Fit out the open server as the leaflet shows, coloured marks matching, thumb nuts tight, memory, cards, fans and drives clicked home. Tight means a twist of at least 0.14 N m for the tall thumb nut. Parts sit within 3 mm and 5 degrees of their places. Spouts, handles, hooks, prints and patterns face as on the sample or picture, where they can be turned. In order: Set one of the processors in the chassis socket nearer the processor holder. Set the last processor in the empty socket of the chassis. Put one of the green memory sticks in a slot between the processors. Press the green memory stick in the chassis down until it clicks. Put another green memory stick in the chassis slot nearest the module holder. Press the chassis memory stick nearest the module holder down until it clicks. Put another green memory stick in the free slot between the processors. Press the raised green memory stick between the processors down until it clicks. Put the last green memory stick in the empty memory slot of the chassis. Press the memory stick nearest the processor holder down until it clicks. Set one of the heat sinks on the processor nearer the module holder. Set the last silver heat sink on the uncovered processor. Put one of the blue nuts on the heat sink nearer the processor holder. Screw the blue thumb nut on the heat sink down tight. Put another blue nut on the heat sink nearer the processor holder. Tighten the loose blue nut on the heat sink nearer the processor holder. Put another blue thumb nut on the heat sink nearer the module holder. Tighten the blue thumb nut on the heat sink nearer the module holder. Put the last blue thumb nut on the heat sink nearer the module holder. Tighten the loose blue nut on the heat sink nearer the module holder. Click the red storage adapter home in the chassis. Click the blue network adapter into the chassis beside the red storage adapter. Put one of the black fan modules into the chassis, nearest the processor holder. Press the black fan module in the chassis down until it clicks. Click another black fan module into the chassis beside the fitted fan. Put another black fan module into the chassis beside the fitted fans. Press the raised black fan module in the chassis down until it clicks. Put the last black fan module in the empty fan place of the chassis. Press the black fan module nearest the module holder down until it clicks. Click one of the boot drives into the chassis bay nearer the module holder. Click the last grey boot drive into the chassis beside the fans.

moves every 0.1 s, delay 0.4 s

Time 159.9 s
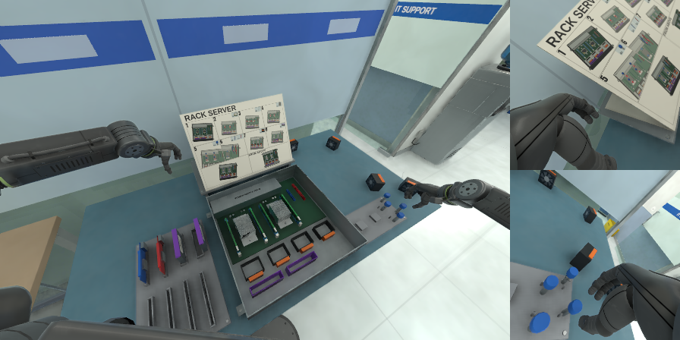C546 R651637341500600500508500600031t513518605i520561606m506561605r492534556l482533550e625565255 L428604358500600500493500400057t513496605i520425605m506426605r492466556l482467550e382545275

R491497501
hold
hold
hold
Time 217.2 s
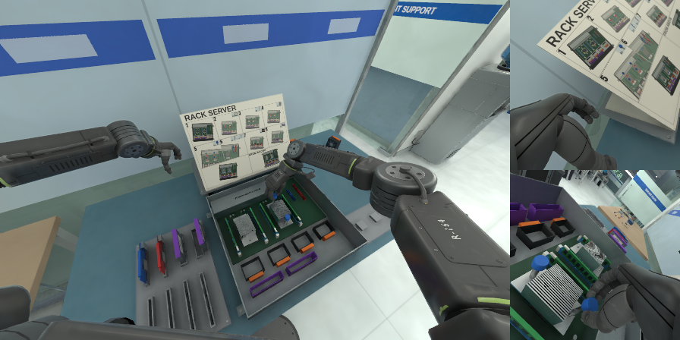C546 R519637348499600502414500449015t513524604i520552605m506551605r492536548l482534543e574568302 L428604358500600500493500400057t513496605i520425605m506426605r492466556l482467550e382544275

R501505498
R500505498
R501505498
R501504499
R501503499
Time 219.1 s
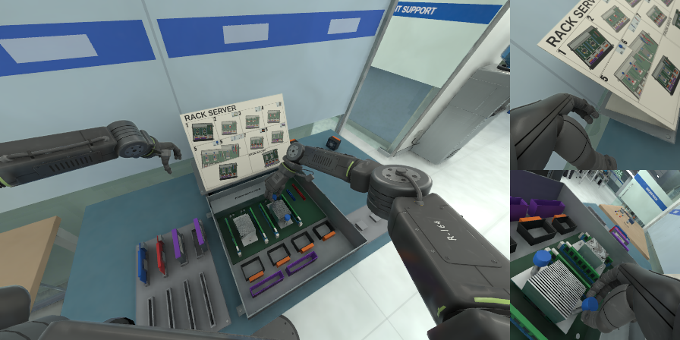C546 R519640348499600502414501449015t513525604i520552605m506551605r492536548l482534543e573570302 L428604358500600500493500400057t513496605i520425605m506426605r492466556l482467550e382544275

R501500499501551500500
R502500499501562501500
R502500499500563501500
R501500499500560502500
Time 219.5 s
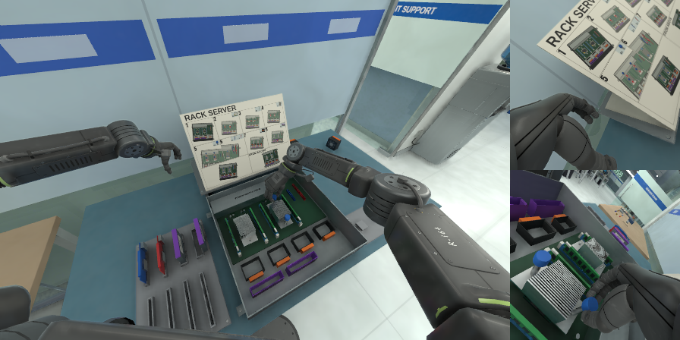C546 R519640348500600502413501451015t513525604i520552605m506551605r492536548l482534543e575575300 L428604358500600500493500400057t513496605i520425605m506426605r492466556l482467550e382544275

R501500498500557502500
R500501498500557502500
R500500498501558502500
R500500499501561501500
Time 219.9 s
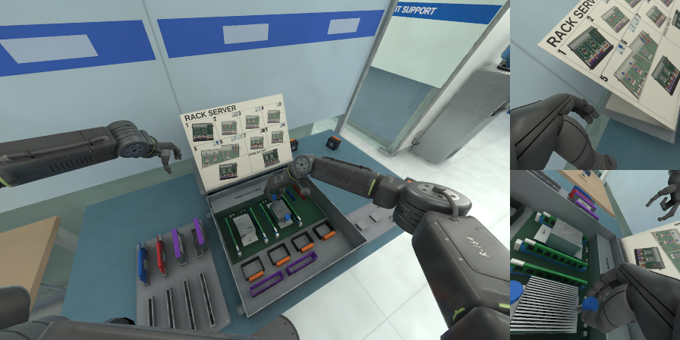C546 R520640348503600503401502514015t513525604i520553605m506552605r492536548l482534543e589574294 L428604358500600501493501400057t513496605i520425605m506426605r492466556l482467550e382544275

R501500499502564501500
R501500500501566501500e472527505
R501500499501564500500e464511515
R501500499501547500500
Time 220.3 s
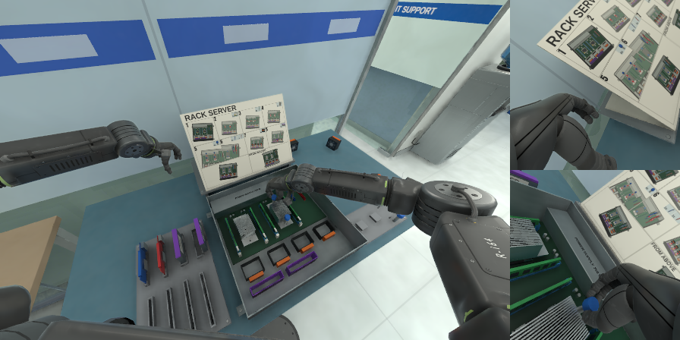C546 R520640348503600500432502573014t512525604i520553605m506552605r492536548l482534543e594572292 L428604358500600500493500400057t513496605i520425605m506426605r492466556l482467550e382544275

Re481496511
R501500499500509499500
hold
hold
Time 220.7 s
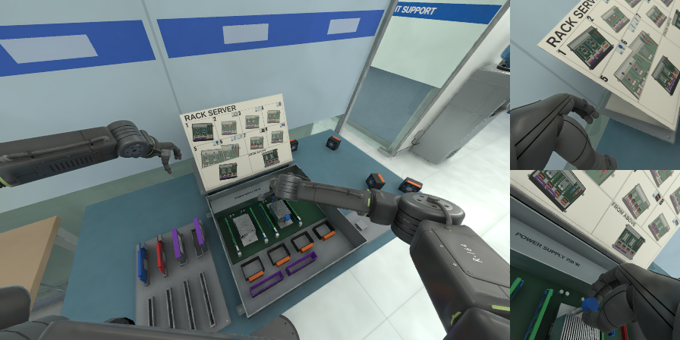C546 R519640348501600499500501600015t512525604i520552605m506552605r492536548l482534543e587581293 L428604358500600501493501400057t513496605i520425605m506426605r492466556l482467550e382544275

R501499499501491501500t502507498i500498500r500500499e506491501
R501498499501481502500t501503499i500499500m500498499
R501498498501463502500t500499500i500501500m500501500r500500501
R501499498500449501500m500502500r500500501
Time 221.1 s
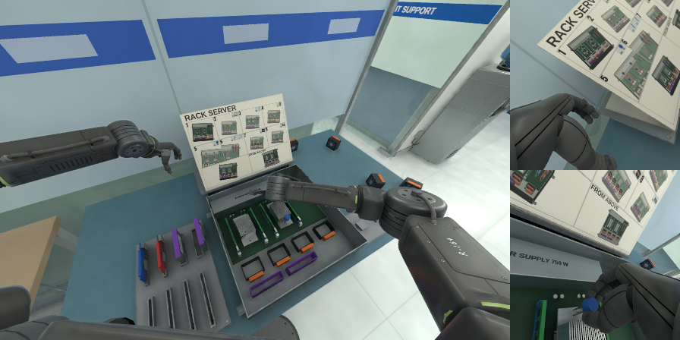C546 R520640348501600499523500597015t512525604i520552604m506551605r492536548l482534543e583580295 L428604358500600500493500400057t513496605i520425605m506426605r492466556l482467550e382544275

R501500498500439500500t499499500i500502500m500502500e526474494
R500499498500437500500t499498500i500502500m500502500
R501499498500442501500t500495500i500505500m500506500l500500501
R501498499500449501500t500490500i500511500m500513499r500499504l500500502
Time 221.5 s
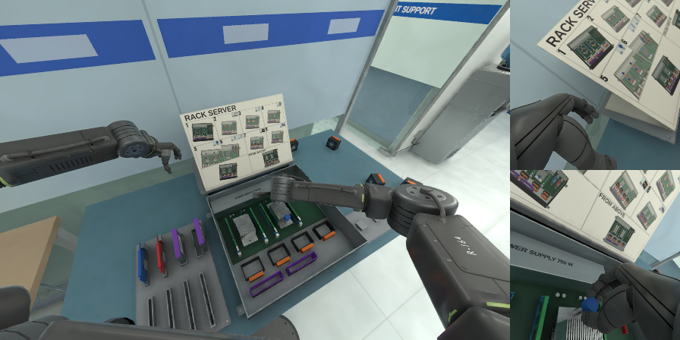C546 R520640348500600500503500600016t512524604i520553605m506552605r492536547l482534543e587577294 L428604358500600500493500400057t513496605i520425605m506426605r492466556l482467550e382544275

R502497501501454501500t501486500i500516500m500519499r500499503l500499502
R501497502501453501500t501485500i500516500m500516500r500500503l501499505
R501498501500451501500r500500503
R499499499500445502500m500503500r500500502
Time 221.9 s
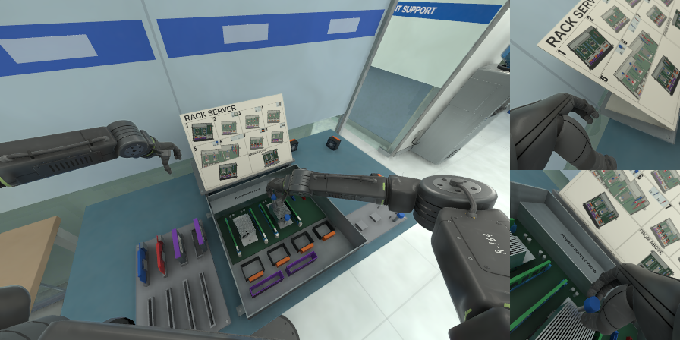C546 R519640347501600499437501577023t512521604i520556605m506556606r492536548l482534543e593567293 L428604358500600500493500400057t513496605i520425605m506426605r492466556l482467550e382544275

R499499498500440502500r500500502
R499499497500450502500t500499500l500500501
R499498498500469501500
Rr500499501
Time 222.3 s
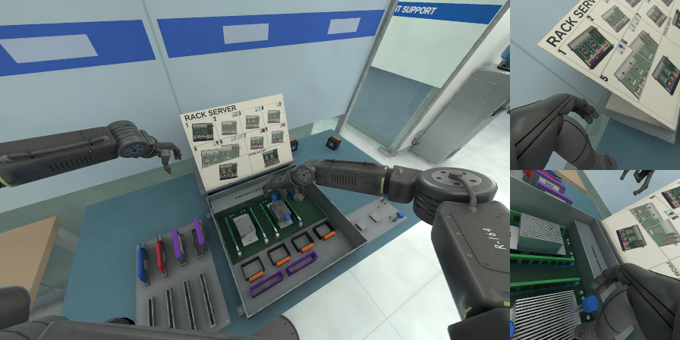C546 R520640348502600500405502532057t513505605i520574605m506575605r492535552l482533548e591567295 L428604358500600500493500400057t513496605i520425605m506426605r492466556l482467550e382544275

hold
hold
R499499498r500499501
R488500496
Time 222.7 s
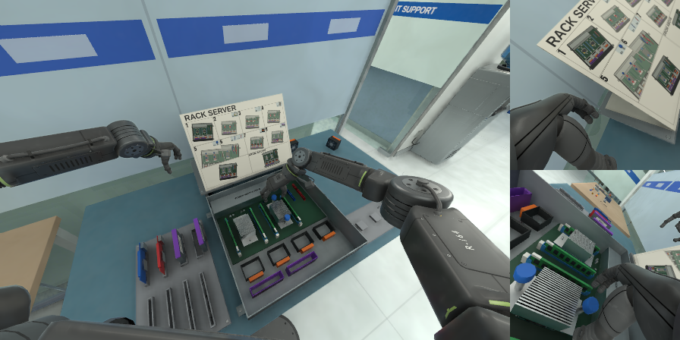C546 R519640348499600500403499475060t513503604i520575605m506576605r492535554l482533549e581574298 L428604358500600500493500400057t513496605i520425605m506426605r492466556l482467550e382544275

R478500492
R479500489
R486499488
R492499489e502497499
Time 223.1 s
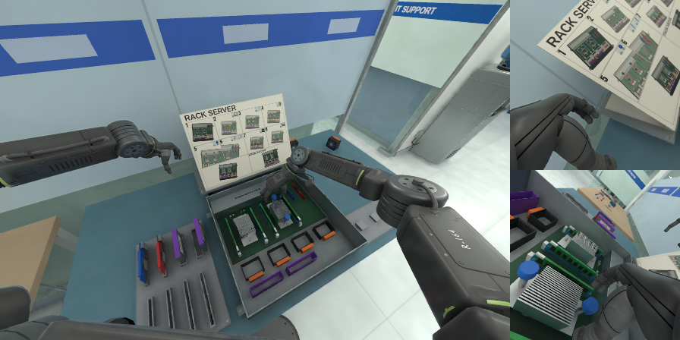C546 R519640348500600500404500472060t513503604i520575605m506576605r492534555l482533550e580574298 L428604358500600500493501400057t513496605i520425605m506426605r492466556l482467550e382544275

R492499490
R490499493t502508501
R489499497t500510500
R489499501501500500500t498511500
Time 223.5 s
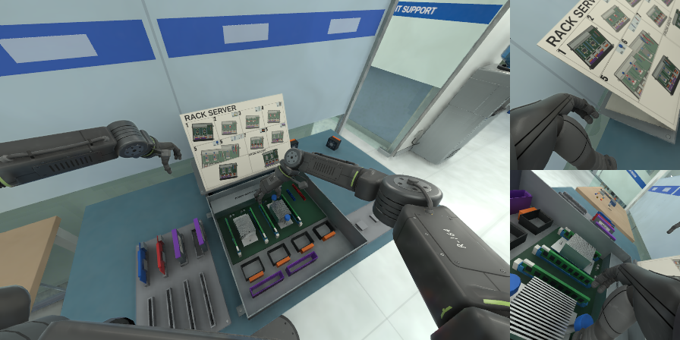C546 R513640345500600500404500472065t511498604i520575605m506576605r492533556l482533550e579575298 L428604358500600500493500400057t513496605i520425605m506426605r492466556l482467550e382544275

R491499506t495511500
R495499509t492509500
R500500512500500500500t489505500
R505500511t489500500
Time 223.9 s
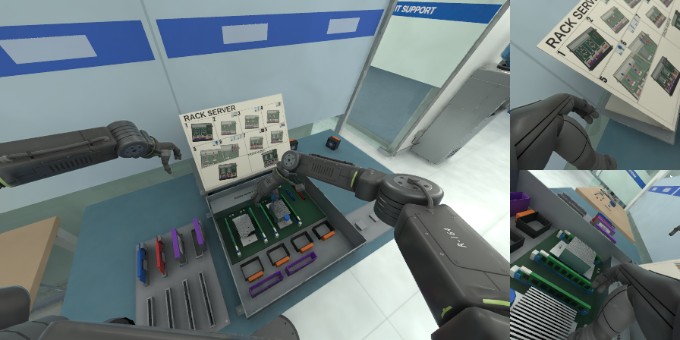C546 R510640343500600500404500472066t517497604i520575605m506576605r492533556l482533550e578574299 L428604358500600501493501400057t513496605i520425605m506426605r492466556l482467550e381544275

R509500509t491496500
R512499504t496494500
R512499499t499493500
R510499495t501493500
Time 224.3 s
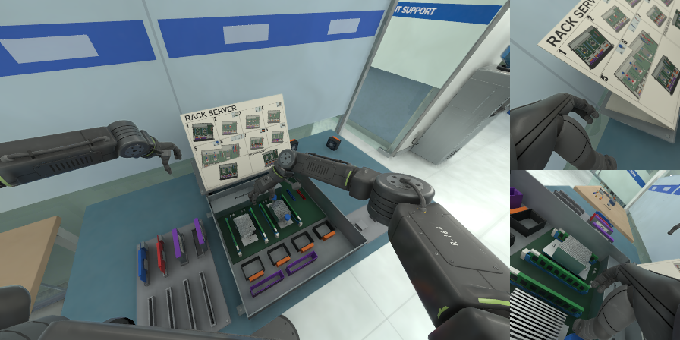C546 R508640346500600500404500473052t516512604i520575605m506576605r492533556l482533550e575574300 L428604358500600500493500400057t513496605i520425605m506426605r492466556l482467550e382544275

R508499491t503494500
R504500489t506496500
R501500488t508497501
R497500488t510500501
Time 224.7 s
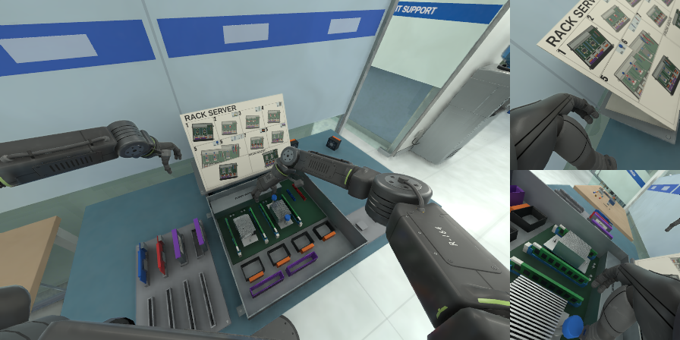C546 R511640348500600500404500473056t506508604i520575605m506576605r492533556l482533550e575574300 L428604358500600500493500400057t513496605i520425605m506426605r492466556l482467550e382544275

R494499489t511503501
R491499492t510506501
R489499496t506509501e492498504
R489499501t502509501
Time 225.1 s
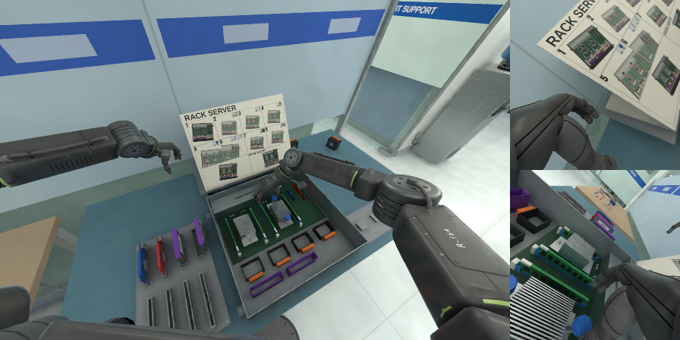C546 R513640345500600501404500473064t505499603i520575605m506576605r492533556l482533550e578574298 L428604358500600500493500400057t513496605i520425605m506426605r492466556l482467550e382544274

R491499506t498508501
R496499509t495505500
R500500511t493503500
R505500510t491499500
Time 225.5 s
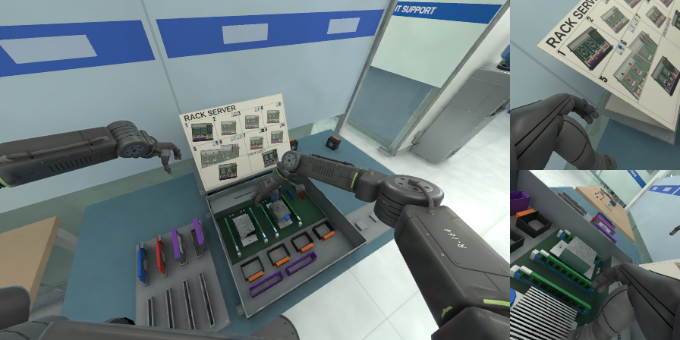C546 R510640343500600500404500473064t519499604i520575605m506576605r492533556l482533550e578574299 L428604358500600501493501400057t513496605i520425605m506426605r492466556l482467550e381544275

R509500509t489495500
R512501506t487491500
R514501502t488487499
R514501497t493483499
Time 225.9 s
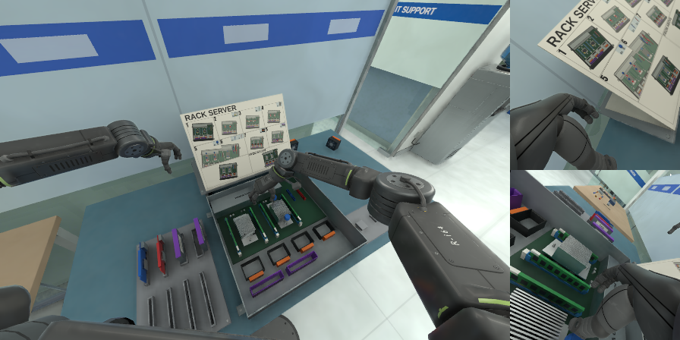C546 R508640346500600500404500473053t522510605i520575605m506576605r492533556l482533550e575574300 L428604358500600501493501400057t513496605i520425605m506426605r492466556l482467550e382544275

R511500492t499484499
R506499489t503489499
R500499488t504494499
R496499489t505502500
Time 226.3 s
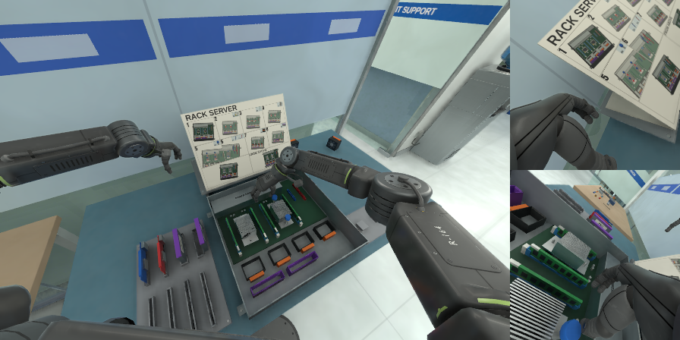C546 R511640348500600500404500473050t508513604i520575605m506576605r492533556l482533550e575574300 L428604358500600500493500400057t513496605i520425605m506426605r492466556l482467550e383544275

R493500491t505506501
R491500494t505508502
R489499497t504510501
R489499501t501512501
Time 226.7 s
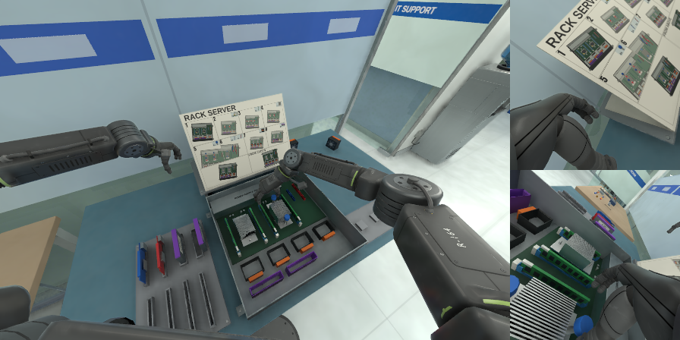C546 R513640345500600501404500473067t507496603i520575605m506576605r492533556l482533550e578574299 L428604358500600501493501400057t513496605i520425605m506426605r492466556l482467550e382544275

R490499505t497513501
R494499509t493511500
R499500511t491508500
R504500511t489504500
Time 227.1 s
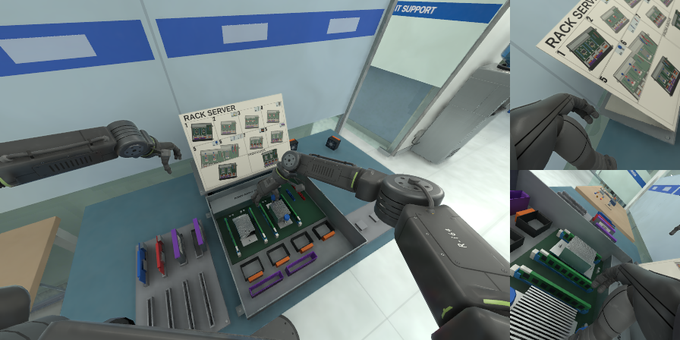C546 R510640343500600500404500473068t517496604i520575605m506576605r492533556l482533550e578574299 L427604358500600500493500400057t513496605i520425605m506426605r492466556l482467550e381544275

R509500509t489498500
R512500505t491494500
R513500501t494491500
R512500496t498489500e507497499
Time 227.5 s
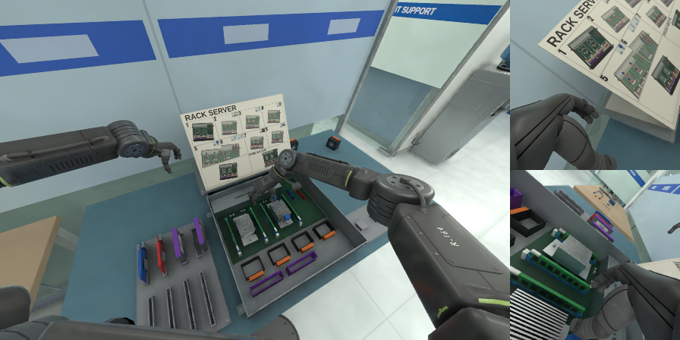C546 R508640346500600500404500473053t519511604i520575605m506576605r492533556l482533550e575575300 L428604359500600501493501400057t513496605i520425605m506426605r492466556l482467550e382544275

R509500492t502490500
R505500489t505491500
R501499487t507494500
R497499488t508498500
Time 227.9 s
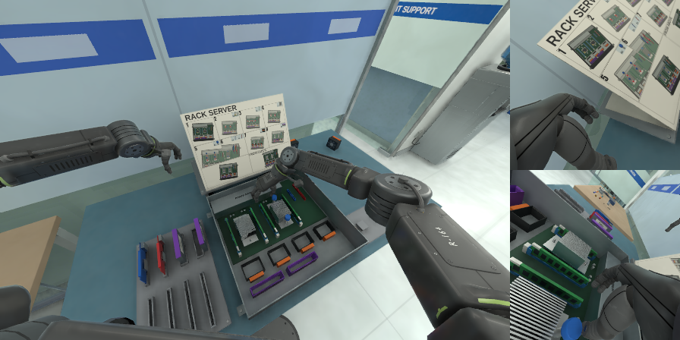C546 R511640348500600500404500473052t507511604i520575605m506576605r492533556l482533550e575575300 L428604358500600500493500400057t513496605i520425605m506426605r492466556l482467550e382544275

R493499490t509502501
R490499493t509505501
R489499496t506508501
R489499501t502509500
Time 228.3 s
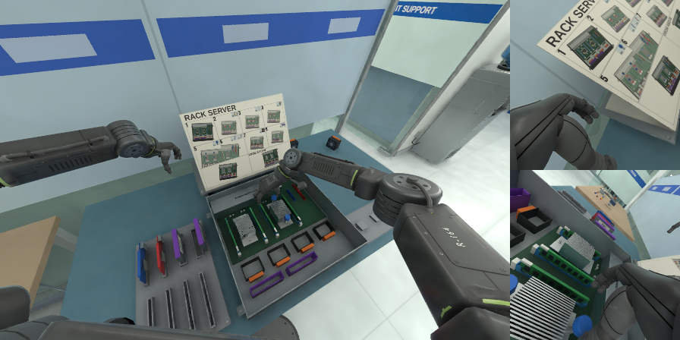C546 R513640345500600501404500473066t505498603i520575605m506576605r492533556l482533550e578574299 L428604358500600500493500400057t513496605i520425605m506426605r492466556l482467550e382544274

R491500506t498509500
R495500509t495508500
R499500510t493506501
R501500509t489504501
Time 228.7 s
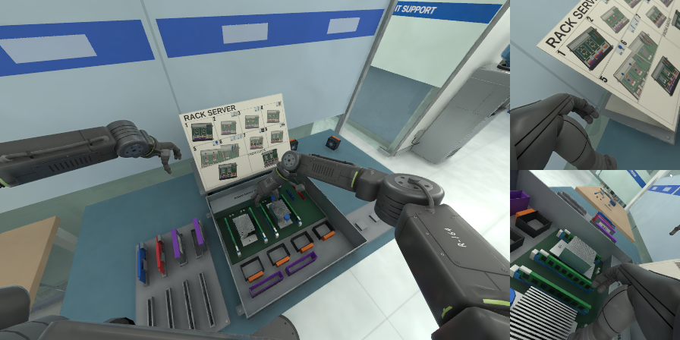C546 R510640343500600500404500473067t518496604i520575605m506576605r492533556l482533550e578574299 L428604358500600501493501400057t513496605i520425605m506426605r492466556l482467550e381544275

Rt486500501
Rt487496500
Rt487492499
Rt491490499
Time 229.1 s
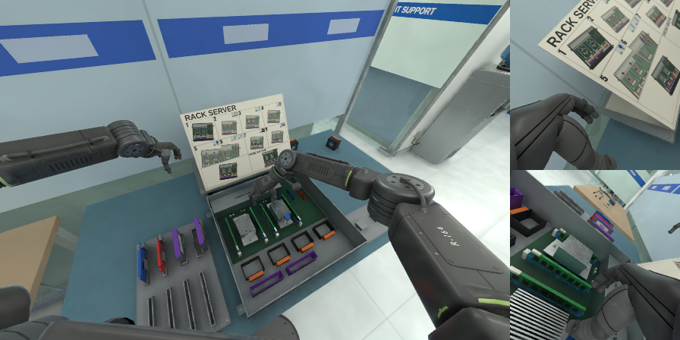C546 R508640346500600500404500473057t525507604i520575605m506576605r492533556l482533550e575574300 L428604359500600501493501400057t513496605i520425605m506426605r492466556l482467550e382544276

Rt495490499
R502499499t500492499
R504499501t502493500
R507499503t504495500
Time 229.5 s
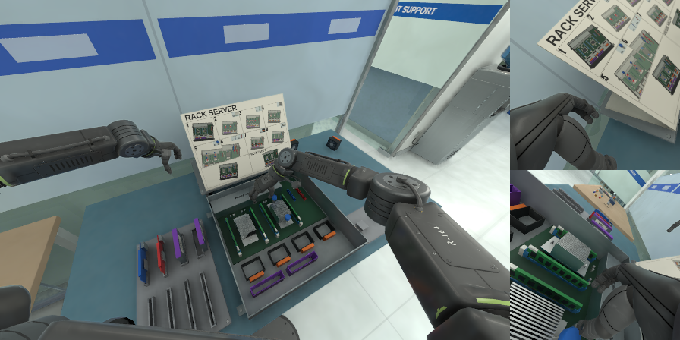C546 R509640347500600500404500473052t510511604i520575605m506576605r492533556l482533550e574574300 L428604358500600500493500400057t513496605i520425605m506426605r492466556l482467550e382544275

R510499502t506497500
R511499499t507499500
R510499495t506500501
R508499491t506501501
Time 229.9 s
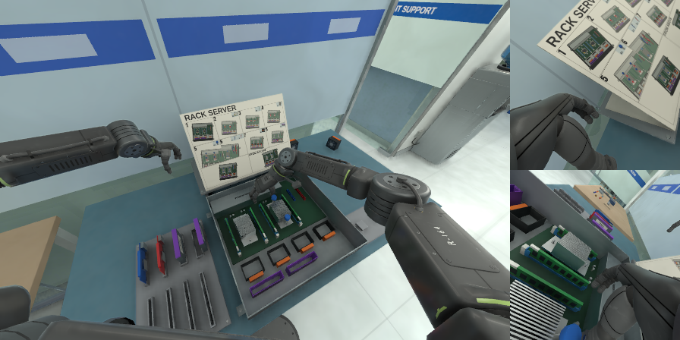C546 R509640347500600500404500473062t505502603i520575605m506576605r492533556l482533550e574575300 L428604358500600500493500400057t513496605i520425605m506426605r492466556l482467550e382544275

R504500489t505503501
R500500488t504504501
R496500489t503506501
R493499491t502507501
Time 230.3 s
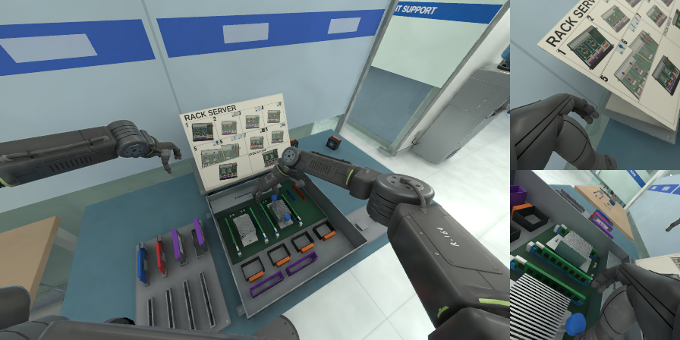C546 R512640347500600500404500473065t510499604i520575605m506576605r492533556l482533550e576575299 L428604358500600500493500400057t513496605i520425605m506426605r492466556l482467550e382544275

R491499494t501509501e495498502
R489499498t500510500e491498504
R490499502t498511500
R492499506t495510500
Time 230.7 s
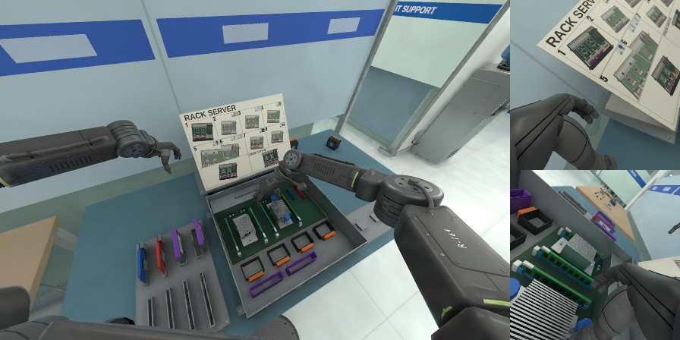C546 R512640344500600501404500473066t514497604i520575605m506576605r492533556l482533550e579575298 L428604358500600500493500400057t513496605i520425605m506426605r492466556l482467550e382544275

R496499510t493507500
R500499511t490504500
R505500511t490499500
R509500509t491494500
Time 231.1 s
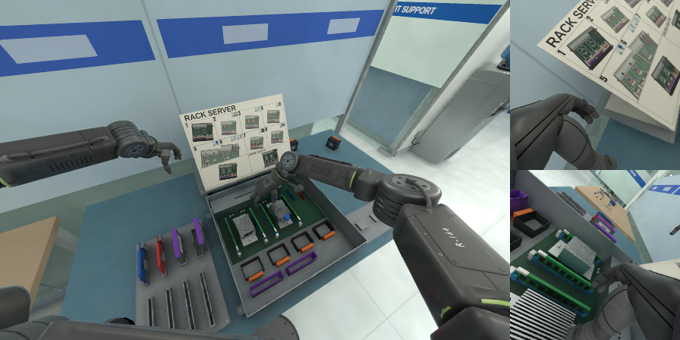C546 R509640343500600500404500473061t519503604i520575605m506576605r492533556l482533550e577574299 L428604358500600500493500400057t513496605i520425605m506426605r492466556l482467550e382544275

R512500505t493491500
R513500500t496489500
R511499495t500488500
R508499492t503491499
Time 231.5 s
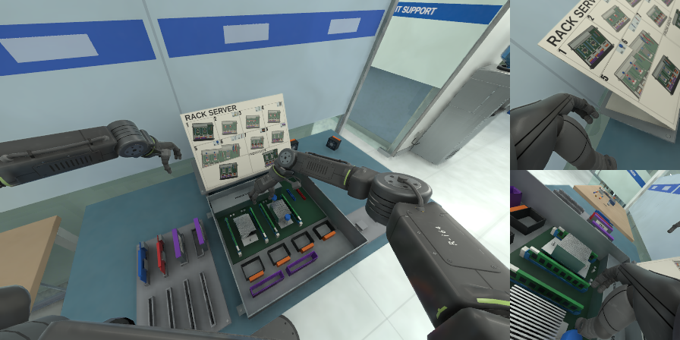C546 R509640347500600500404500473050t514513604i520575605m506576605r492533556l482533550e575574300 L428604358500600500493500400057t513496605i520425605m506426605r492466556l482467550e382544275

R504499489t506494500
R500499488t507497500
R497499489t507500501
R493499491t506503501
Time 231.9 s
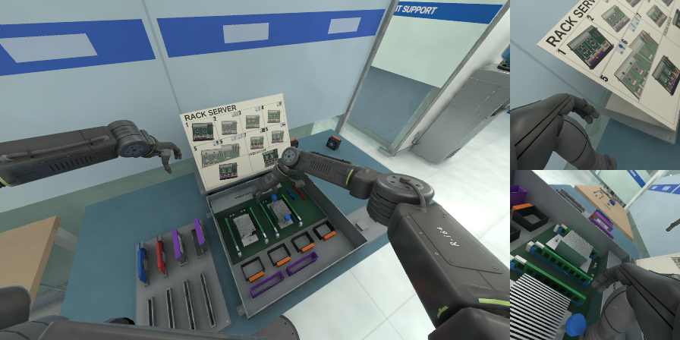C546 R512640347500600500404500473059t505504604i520575605m506576605r492533556l482533550e576574299 L428604358500600500493500400057t513496605i520425605m506426605r492466556l482467550e382544275

R491499494t506506501
R489499497t504509501
R490499502t501510501
R491499506t497511500
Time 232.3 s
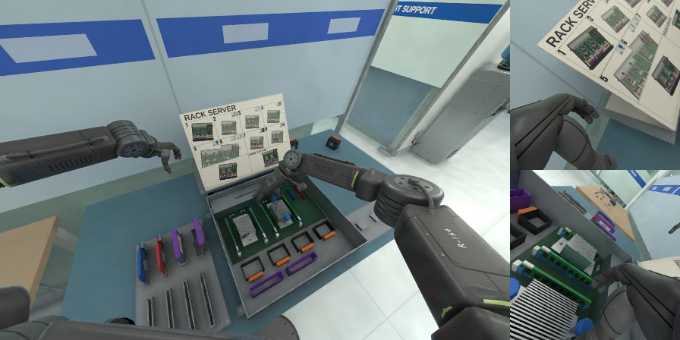C546 R512640344500600501404500473068t509496603i520575605m506576605r492533556l482533550e579574298 L428604358500600500493500400057t513496605i520425605m506426605r492466556l482467550e382544274

R495499509t494510500
R499500511t492508500
R504500511
R508500510t488500501
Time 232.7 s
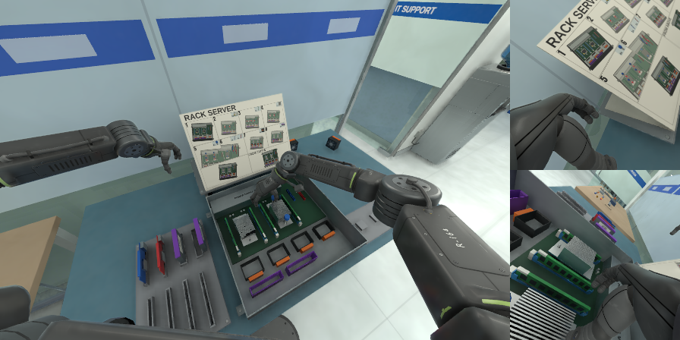C546 R510640343500600500404500473066t520497604i520575605m506576605r492533556l482533550e577575299 L428604358500600501493501400057t513496605i520425605m506426605r492466556l482467550e382544275

R511500507t486496501
R513501504t484491501e502497500
R512501500t481486500
R511501498t479481499
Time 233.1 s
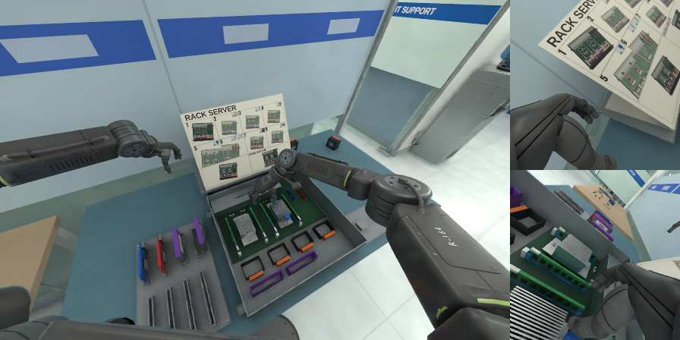C546 R509640347500600500404500473052t525511604i520575605m506576605r492533556l482533550e575575301 L428604359500600501493501400057t513496605i520425605m506426605r492466556l482467550e382544276

R509501499t476477497
R508501501t477473496
Rt478470495
Rt479467494
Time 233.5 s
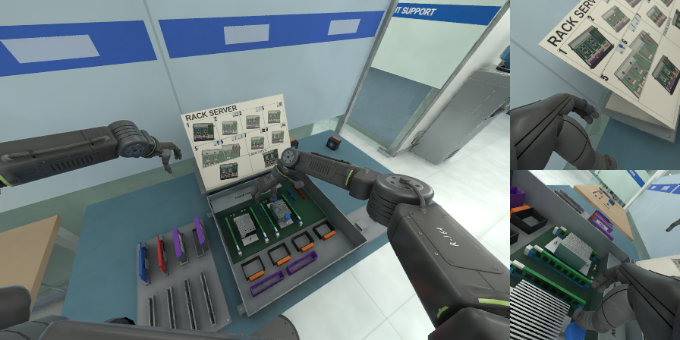C546 R511640347500600500404500473043t522520604i520575605m506576605r492533556l482533550e576575301 L428604359500600501493501400057t513496605i520425605m506426605r492466556l482467550e383544276

Rt480465493
Rt480465492
R505502505t492480498i500495500m500496500
R493502498t498485499i500494500m500495500
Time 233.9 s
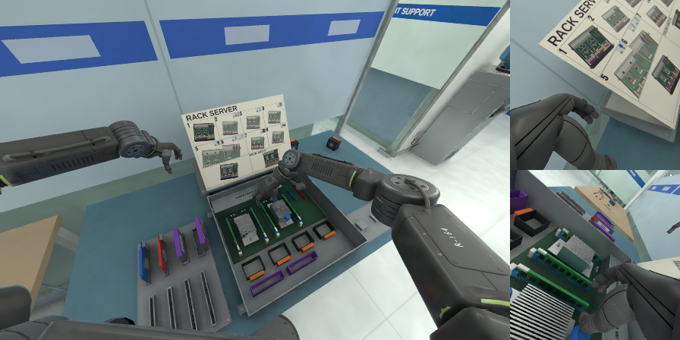C546 R512640346500600500404500473043t514521604i520575605m506576605r492533556l482533550e578575300 L428604359500600501493501400057t513496605i520425605m506426605r492466556l482467550e383544277

R486502492t499486499i500494500m500495500
R491502487t498491500i500496500m500495500
R503501486t499499500
R513499490t500503500i500498500r500500499
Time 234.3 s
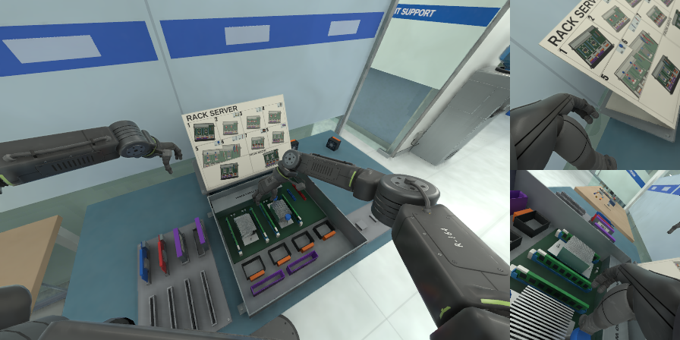C546 R512640346500600500404500473043t513519605i520574605m506575605r492533556l482533550e579575300 L428604359500600501493501400057t513496605i520425605m506426605r492466556l482467550e384544277

R518498496t501509500i499495500m500496500r500500498l500500498
R519499505t500501500i500500501m500499500r500501500l500499501
R518500511i500501500r500500501
R517500515l500500501
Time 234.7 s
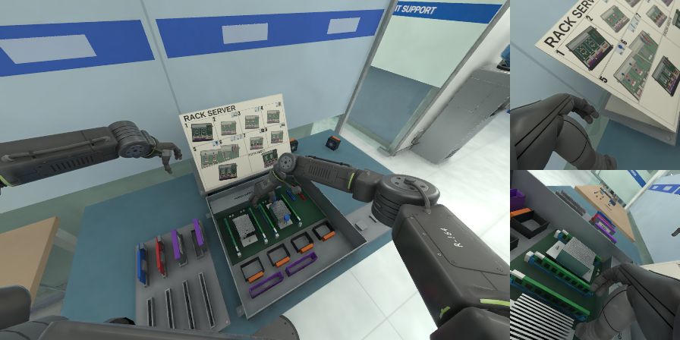C546 R508641341500600500404500473047t512509604i520568605m506569605r492533556l482533550e578574298 L428605358500600500493500400057t513496605i520425605m506426605r492466556l482467550e382544274

R516499515m500501500
R514499512t499499500
R511500508
R506500504
